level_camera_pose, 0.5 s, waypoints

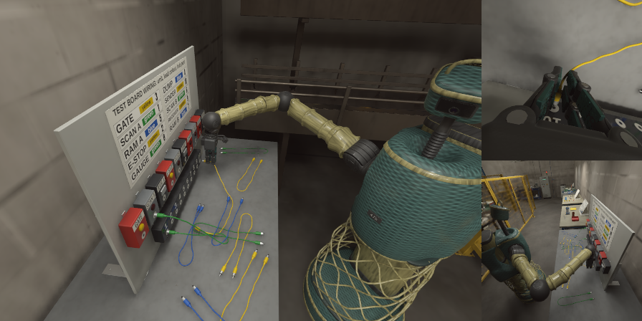R -142 732 1023, -6 100 1, -12 0 -99, 12. Base. Camera 831, 1 58 81, 100 -2 0
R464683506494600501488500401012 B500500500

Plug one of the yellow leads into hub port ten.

R459683506493600501488500401000
